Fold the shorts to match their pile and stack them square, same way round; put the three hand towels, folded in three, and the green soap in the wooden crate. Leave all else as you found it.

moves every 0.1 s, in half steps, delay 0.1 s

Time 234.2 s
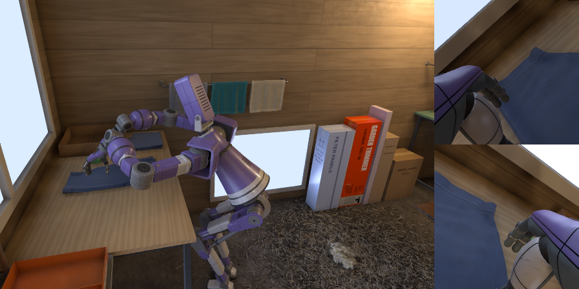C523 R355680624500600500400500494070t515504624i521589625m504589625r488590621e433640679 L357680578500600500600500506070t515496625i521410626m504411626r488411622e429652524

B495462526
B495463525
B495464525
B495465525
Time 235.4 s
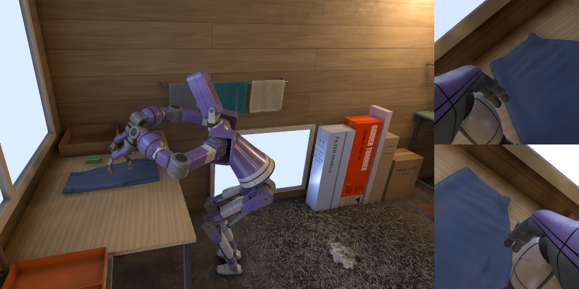C523 R371679632500600500403500474070t515504624i521589625m504589625r488590621e437640700 L382679587500600500597500526070t515496625i521410626m504411626r488411622e463652547

B499494504
hold
hold
hold
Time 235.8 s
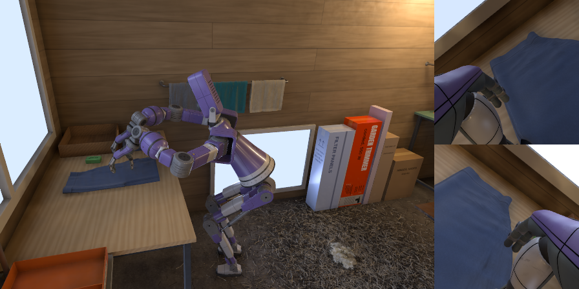C523 R372679632500600500404500473070t515504624i521589625m504589625r488590621e437640702 L384679588500600500596500527070t515496625i521410626m504411626r488411622e466652549

hold
hold
hold
R494508500 L496508501
R489518501 L489518501
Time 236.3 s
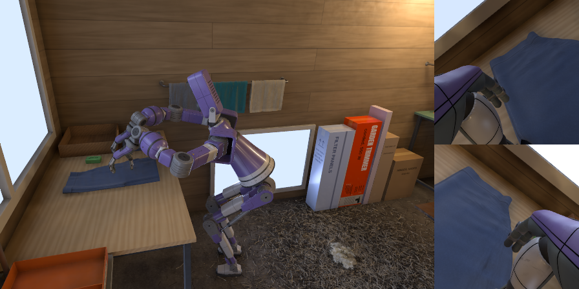C523 R372679632500600500404500473070t515504624i521589625m504589625r488590621e437640702 L384680588500600500596500527070t515496625i521410626m504411626r488411622e466652549

R487526501 L485526502
R485530500 L485530502
R485534500 L487534503
R485538500 L487536503
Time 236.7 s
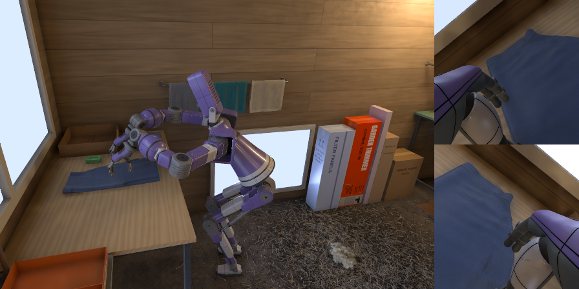C523 R369684632500600500404500473070t515504624i521589625m504589625r488590621e436643701 L381685588500600500596500527070t515496625i521410626m504411626r488411622e464654550

R489538501 L489538501500498500500
R494538500 L494538500
R496536501 L496538501
R496532501 L496532501
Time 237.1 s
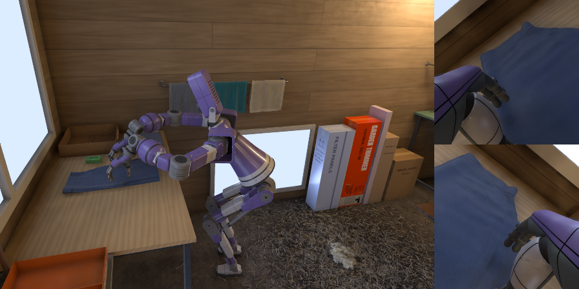C523 R367693633500600500404500473070t515504624i521589625m504589625r488590621e436648700 L379693589500600500596500528070t515496625i521410626m504411626r488411622e463657551

R498528501 L498528499
R500524500 L500524500
R500514500 L500514500
hold
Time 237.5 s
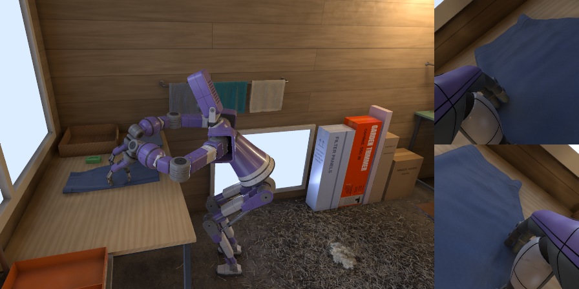C523 R366699633500600500404500473070t515504624i521589625m504589625r488590621e436651700 L378699589500600500596500528070t515496625i521410626m504411626r488411622e463659551

hold
hold
Rt500503500i500496500m500497500r500496500 Lt500498500i500502500m500503500r499503500
Rt500505500i500495500m500495500r500494500 Lt500496500i500504500m500505500r500505500
Ri500495500
